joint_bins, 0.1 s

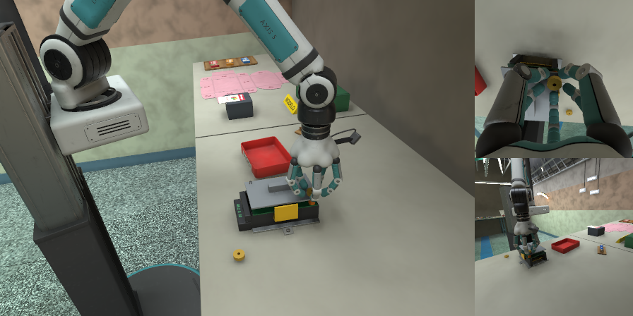R joints 44 43 99 0 38 114, 457 -379 95, 0 0 -100, -92 -38 0, 34, tips 0 -25 147, 25 -8 146, 15 20 147, -15 21 146, -24 -8 146. Torso joints 796. Base. Camera 63 -825 555, 36 77 -52, 88 -47 -9

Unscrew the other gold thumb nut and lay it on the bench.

128 128 128 128 128 167 56 128 128 128 128 128 128 128 128 128 128 128 128 128 128 128 128 128 128 128
